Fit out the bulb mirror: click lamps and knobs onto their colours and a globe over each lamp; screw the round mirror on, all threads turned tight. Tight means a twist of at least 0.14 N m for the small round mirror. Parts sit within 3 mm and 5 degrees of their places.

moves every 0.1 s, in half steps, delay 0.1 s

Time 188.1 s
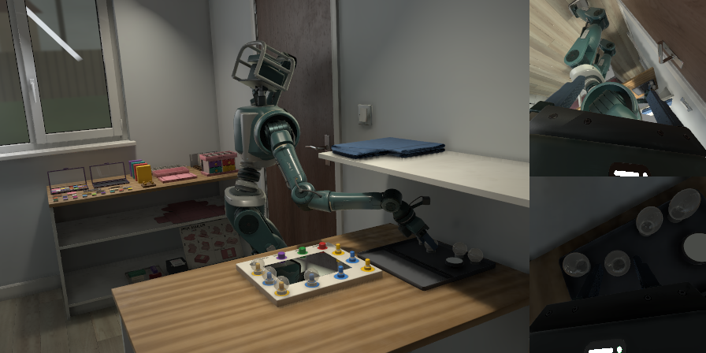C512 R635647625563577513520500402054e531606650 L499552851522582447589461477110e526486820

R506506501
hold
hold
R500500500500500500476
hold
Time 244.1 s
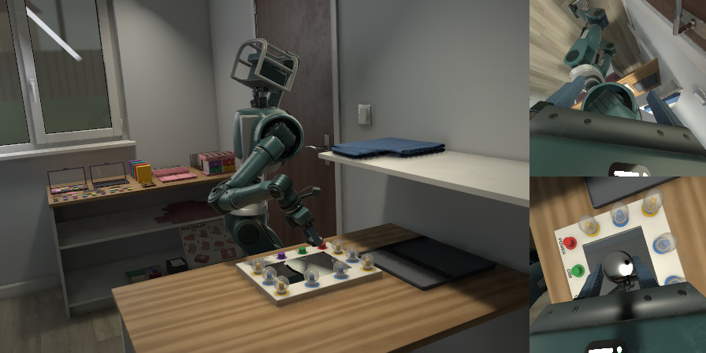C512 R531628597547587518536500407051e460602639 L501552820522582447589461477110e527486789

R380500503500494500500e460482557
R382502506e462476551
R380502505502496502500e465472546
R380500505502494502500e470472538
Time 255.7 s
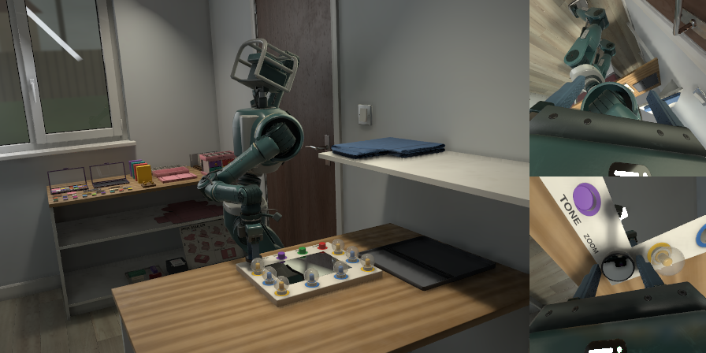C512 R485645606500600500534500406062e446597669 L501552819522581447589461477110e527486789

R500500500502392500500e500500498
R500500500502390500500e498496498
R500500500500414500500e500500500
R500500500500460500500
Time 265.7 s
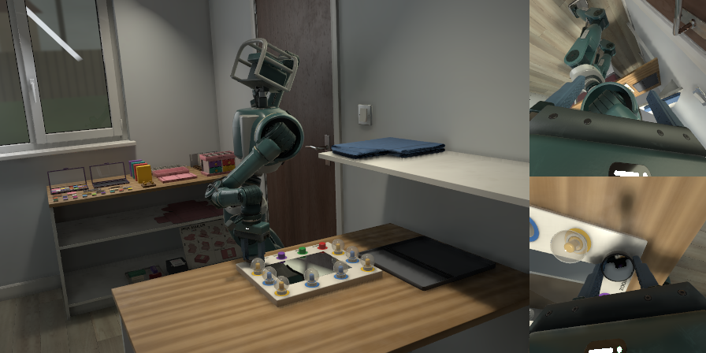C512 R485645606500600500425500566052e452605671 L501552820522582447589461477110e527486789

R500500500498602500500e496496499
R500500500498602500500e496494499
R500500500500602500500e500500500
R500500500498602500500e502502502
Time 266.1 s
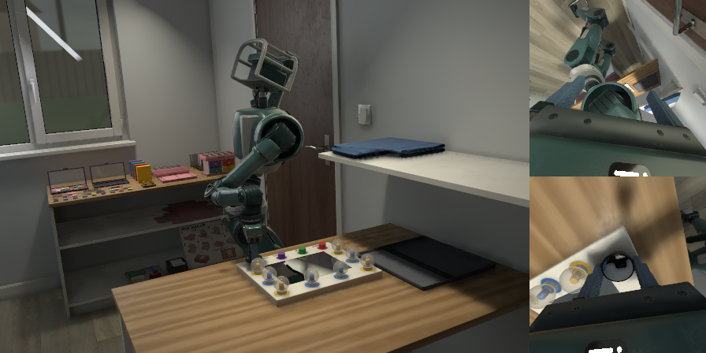C512 R485645606500600500492500600052e452605671 L501552819522582447589461477110e527486789

R500500500498594500500e503504505
R500500500500558500500
R500500500500520500500
hold
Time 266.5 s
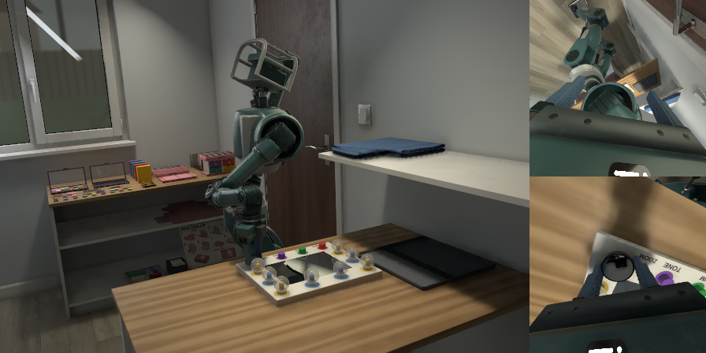C512 R485645606500600500553500585052e453605671 L501552820522582447589461477110e527486789

hold
R500500500500500500509
hold
hold
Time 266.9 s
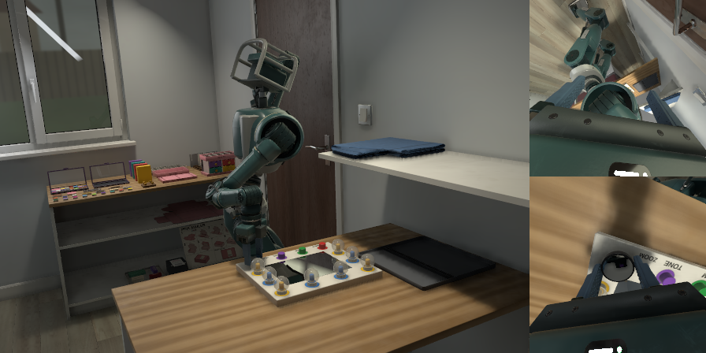C512 R485645606500600500554500584059e453606671 L501552820522582447589461477110e527486789

hold
R500500500500476500500
R500500500500434500500
R500500500500408500500
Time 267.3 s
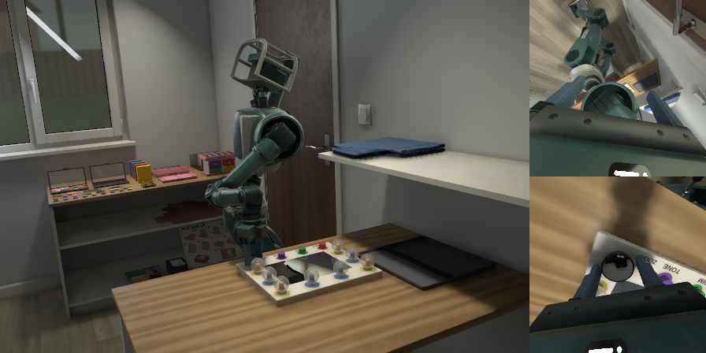C512 R485646606500600500542500591061e452605671 L501552820522582447589461477110e527486789

R500500500500400500500
R500498500500398500500e485478494
R500498500502400500500e496496497
R500500500502400500500e500500500
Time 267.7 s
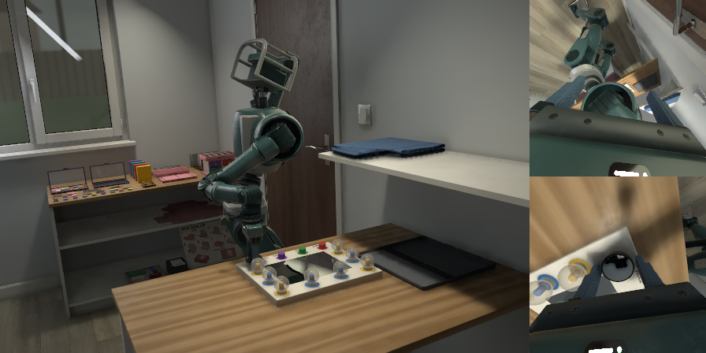C512 R485645606500600500467500594061e447597669 L501552820522581447589461477110e527486789

R500500500500400500500e502502502
R500500500500398500500e500502502
R500500500500398500500e498496500
R500500500502398500500e500498500
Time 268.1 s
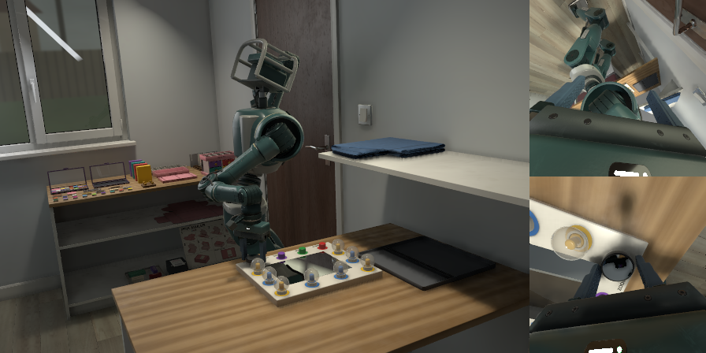C512 R485645606500600500410500544061e447598669 L501552820522581447589461477110e527486789

R500502500502400500500e502502500
R500500500500398500500e500500500
R500500500500398500500e500502502
R500500500500400500500e502502502
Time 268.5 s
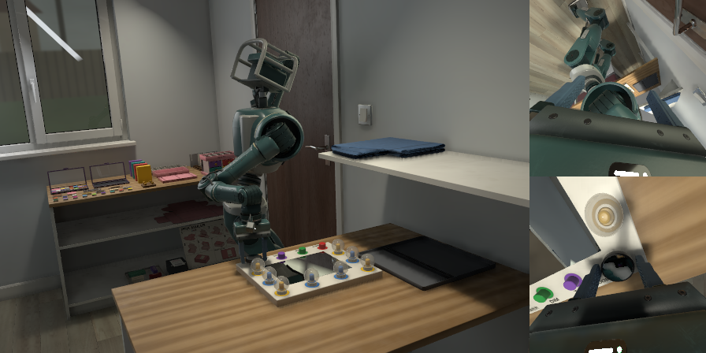C512 R485645606500600500405500468061e447597669 L501552820522581447589461477110e527486789

R500500500502398500500e498498500
R500500500502398500500e500502500
R500500500500400500500e496496499
R500500500500398500500e498496502
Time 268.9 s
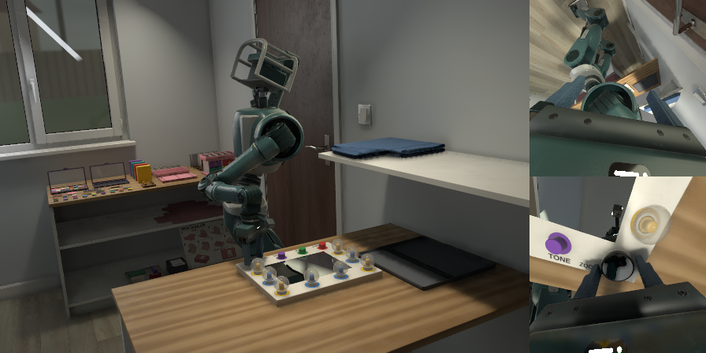C512 R485645606500600500455500411061e447597669 L501552819522581447589461477110e527486789

R500500502500398500500e506506503
R500500500502400500500e500500500
R500500500502398500500e498498498
R500500500500400500500e504506501
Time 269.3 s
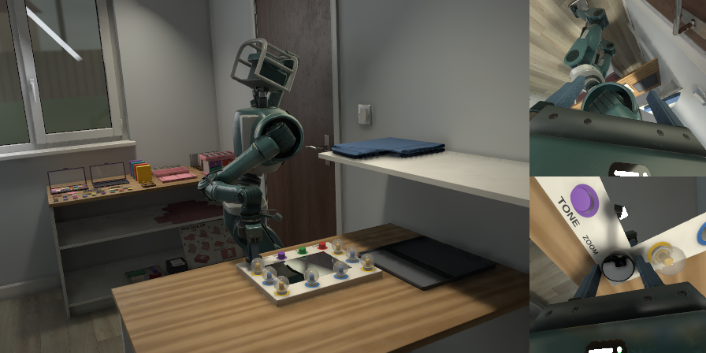C512 R485645606500600500530500405061e447597669 L501552820522582447589461477110e527486789

R500500500500400500500e500500500
R500500500500398500500e498498500
R500500500500398500500e500498498
R500500500502420500500e502504500
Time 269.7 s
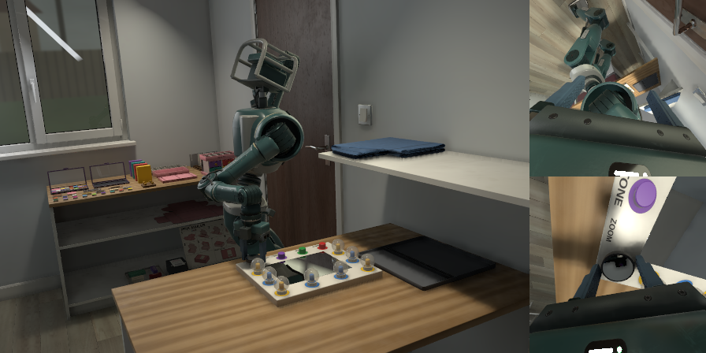C512 R485645606500600500588500453061e446597669 L501552820522581447589461477110e527486789

R500500500500462500500
R500500500500492500500
hold
R500500500500500500489
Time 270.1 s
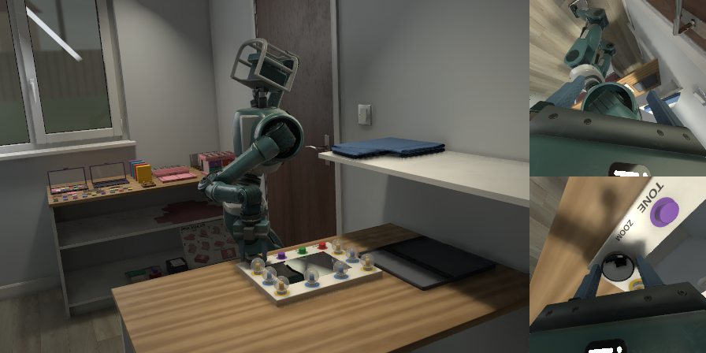C512 R485645606500600500597500478061e447597670 L501552820522582447589461477110e527486789

hold
hold
hold
R500500500500524500500
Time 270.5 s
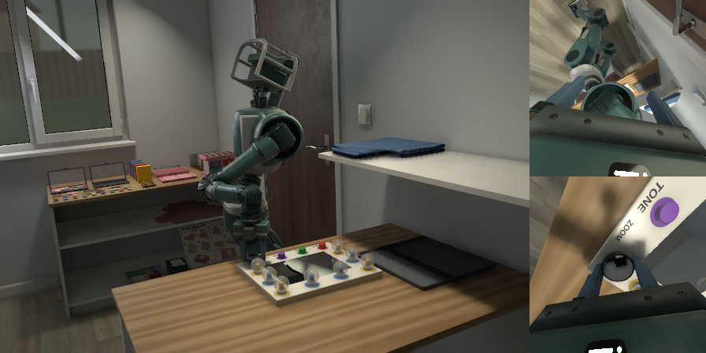C512 R485645606500600500598500478052e447597670 L501552820522582447589461477110e527486789

R500500500500566500500e521530507
R500500500500592500500
R500500500500600500500
R500500500500602500500e514520504
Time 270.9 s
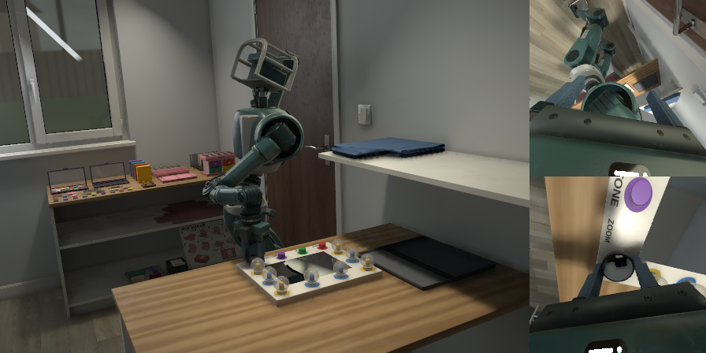C512 R485645606500600500574500432052e450602671 L501552819522582447589461477110e527486789

R500500500498602500500e502504500
R500500500498600500500e502502500
R500500500500600500500e504504501
R500500500500602500500e500500500
